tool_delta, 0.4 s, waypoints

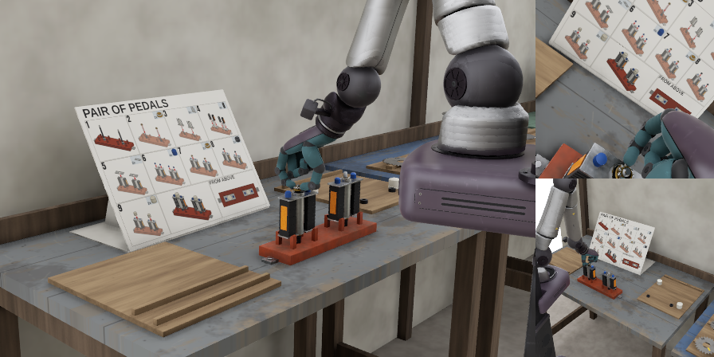R 62 340 1284, -2 100 -4, -74 1 67, 6, tips 17 32 107, 18 61 108, 7 45 62, -10 42 56, -22 42 51. Base. Camera 1261, 0 24 97, 100 -1 0

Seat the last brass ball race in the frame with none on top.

R499500505500500500494t500506497i501493497m500500500r500500500l500500500 B500500500
